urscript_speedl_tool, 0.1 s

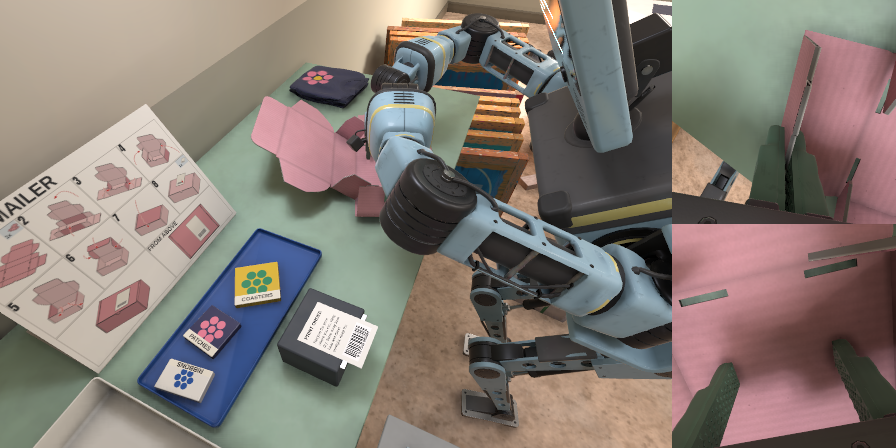R 122 626 808, 0 100 -1, 100 0 -4, 70. L 111 564 576, -2 97 -25, 4 25 97, 2. Base. Camera 641, -1 75 66, 100 2 0

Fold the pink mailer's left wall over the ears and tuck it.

speedl(in_tool([0.000, 0.000, 0.000, 0.00, 0.00, 0.00]), a=5) # right
rq_move(93) # right
speedl(in_tool([0.000, 0.024, -0.088, 0.00, 0.00, 0.00]), a=5) # left
rq_move(255) # left
set_base([0.000, 0.000, 0.00])
